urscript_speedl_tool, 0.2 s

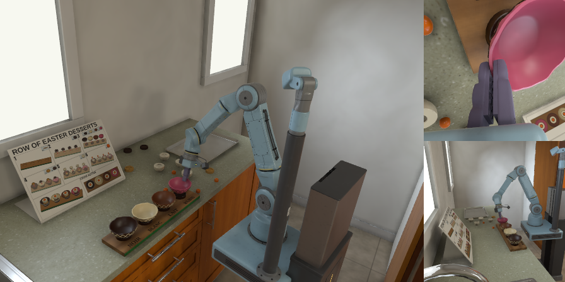R -60 802 1263, -18 92 -35, -45 -39 -80, 1. Base. Camera 884, 3 43 90, 100 -7 0

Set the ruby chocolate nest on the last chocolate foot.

speedl(in_tool([0.001, -0.024, 0.043, 0.00, 0.00, 0.00]), a=5)
rq_move(255)
set_base([0.000, 0.000, 0.00])
